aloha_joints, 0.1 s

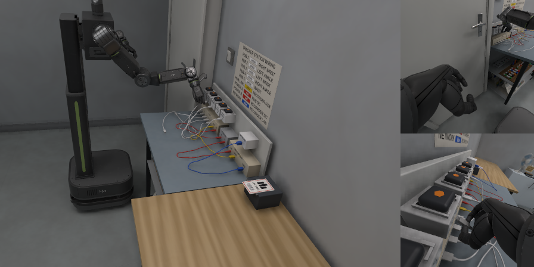R joints 36 -4 14 69 -49 -81 94, 624 -358 113, 39 -7 -92, -18 -98 0, 2, tips 16 27 90, 15 47 92, 6 38 53, -8 36 47, -18 35 43. L joints -51 40 45 131 95 -67 -9, 271 318 181, -14 -51 -85, -96 26 0, 11, tips 14 -23 90, 14 -56 91, 5 -36 62, -9 -34 56, -18 -33 50. Torso joints 781. Base. Camera 4 -1889 843, 32 81 -49, 94 -32 10
[-0.889, 0.702, 0.783, 2.291, 1.651, -1.162, -0.154, 0.13, 0.014, -0.023, 0.090, 0.014, -0.056, 0.091, 0.005, -0.036, 0.062, -0.009, -0.034, 0.056, -0.018, -0.033, 0.050, 0.634, -0.074, 0.249, 1.204, -0.849, -1.414, 1.649, 0.03, 0.016, 0.027, 0.090, 0.015, 0.047, 0.092, 0.006, 0.038, 0.053, -0.008, 0.036, 0.047, -0.018, 0.035, 0.043, 0.781, 0.000, 0.000, 0.000]

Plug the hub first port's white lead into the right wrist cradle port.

[-0.888, 0.702, 0.782, 2.291, 1.651, -1.162, -0.154, 0.13, 0.014, -0.023, 0.090, 0.014, -0.056, 0.091, 0.005, -0.036, 0.062, -0.009, -0.034, 0.056, -0.018, -0.033, 0.050, 0.618, -0.067, 0.226, 1.216, -0.851, -1.402, 1.639, 0.00, 0.017, 0.038, 0.086, 0.018, 0.036, 0.085, 0.006, 0.038, 0.053, -0.009, 0.036, 0.046, -0.019, 0.035, 0.043, 0.781, 0.000, 0.000, 0.000]
